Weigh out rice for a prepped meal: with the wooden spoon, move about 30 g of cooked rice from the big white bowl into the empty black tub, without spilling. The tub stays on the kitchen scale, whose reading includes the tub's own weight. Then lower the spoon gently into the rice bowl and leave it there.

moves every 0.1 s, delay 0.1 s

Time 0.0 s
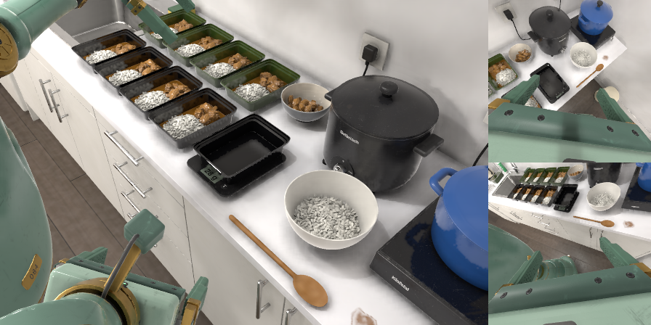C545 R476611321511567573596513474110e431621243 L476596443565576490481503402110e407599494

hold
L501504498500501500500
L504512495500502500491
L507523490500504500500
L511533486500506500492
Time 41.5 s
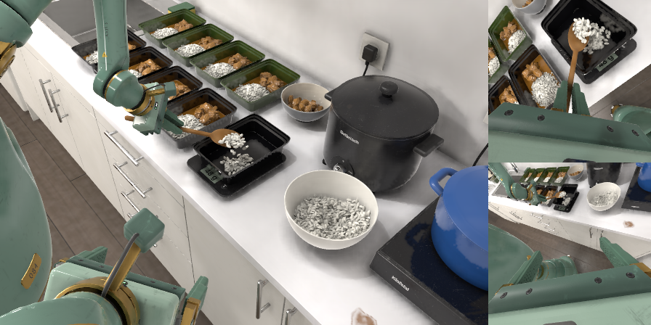C545 R476610321511567573596513474110e431621243 L464677464550580534481549415011e435568477

L500498500517504505500e525510484
L500499500517505505500e519516490
L500499500517505505500e515519494
L500499500515504504500e512519497
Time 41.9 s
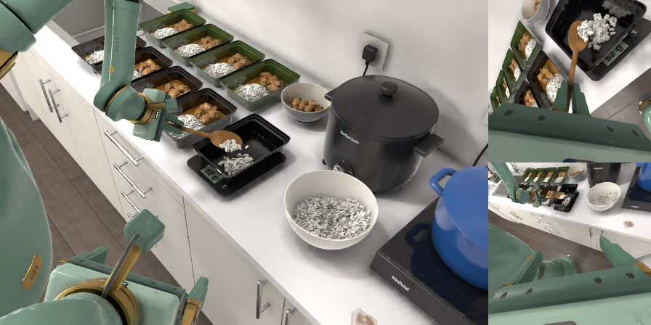C545 R476610321511567573596513474110e431621243 L464676465548572550472567431010e444574472

L500499499513503504500e510518497
L500499499510502503500e506514500
L500500499507502502500
Le502507499
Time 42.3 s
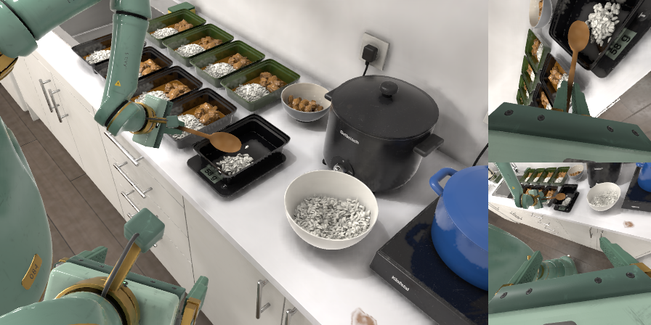C545 R476611321511567573596513474110e431621243 L464676465546565560466576445010e447580470

hold
L499499500500500500500
hold
hold
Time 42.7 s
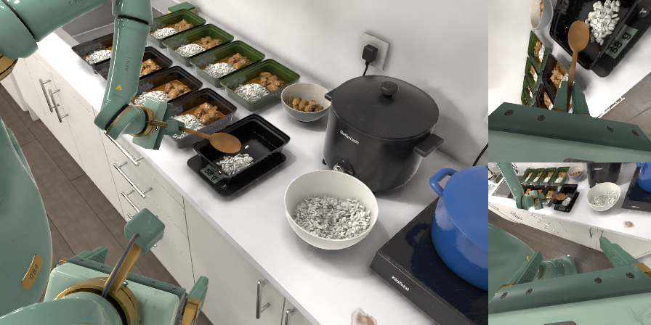C545 R476610321511567573596513474110e431621243 L464676465547564561465577446010e447580471

hold
L502494499497499500500
L505487497493498501500
L507480496488497502500
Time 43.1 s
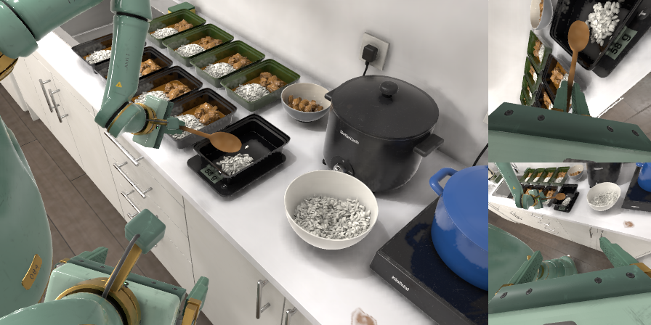C545 R476610321511567574596513474110e431621243 L465673464545567559465574442010e444576472

L509476495484496502500
L511474493482495502500
L513474490482495502500
L520476485483496502500
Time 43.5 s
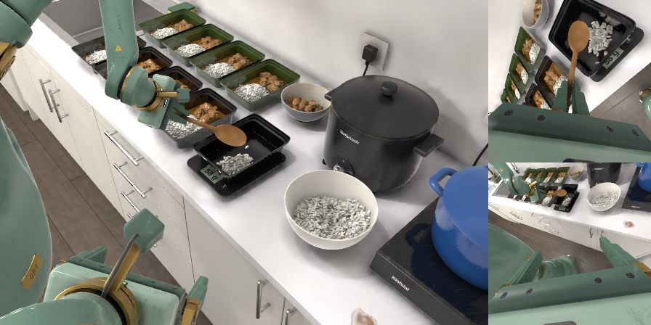C545 R476610322511567574596513474110e431621243 L469664461539581543467556424010e428563479

L527478479485497502500
L533482473487498503500
L538485468488498504500e519488481
L541486465489498504500e523494480
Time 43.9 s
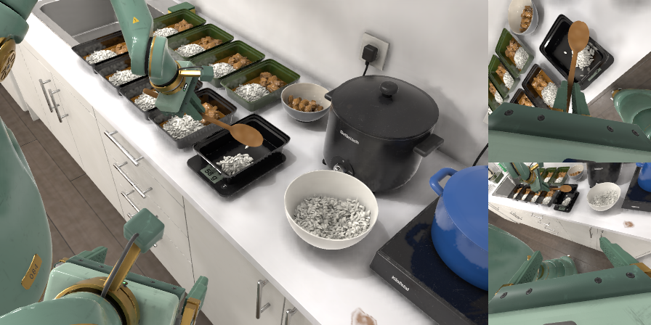C545 R476610321511567573596513474110e431621243 L482656450533590528468539414010e430555473

L541487464489498503500e522504487
L541488464489499503500e522509489
L541488465488499503500e523514490
L541488465488498503500e525514487
